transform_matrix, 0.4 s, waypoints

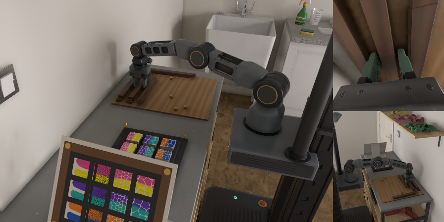R 668 -213 30, 0 0 -100, -100 -1 0, 38. Base. Camera 221 1071 737, 19 -82 -54, -97 -25 4
matrix: 0.009 -1.000 0.004 0.668 -1.000 -0.009 0.002 -0.213 -0.002 -0.004 -1.000 0.030; gripper: 0.038
base: 0.000 0.000 0.000

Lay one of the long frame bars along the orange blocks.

matrix: 0.016 -1.000 0.000 0.668 -1.000 -0.016 -0.004 -0.213 0.004 0.000 -1.000 0.028; gripper: 0.000
